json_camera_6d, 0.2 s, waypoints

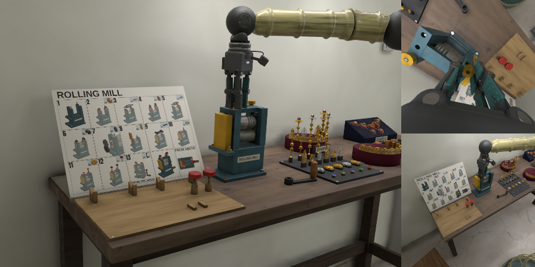R 107 -94 1225, -4 98 22, -55 16 -82, 21. Base. Camera 400, 4 -98 -22
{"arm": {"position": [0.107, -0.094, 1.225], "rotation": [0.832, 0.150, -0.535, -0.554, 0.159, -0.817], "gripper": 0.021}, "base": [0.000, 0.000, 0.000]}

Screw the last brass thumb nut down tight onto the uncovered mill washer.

{"arm": {"position": [0.107, -0.093, 1.224], "rotation": [0.548, 0.199, -0.812, -0.836, 0.092, -0.542], "gripper": 0.000}, "base": [0.000, 0.000, 0.000]}
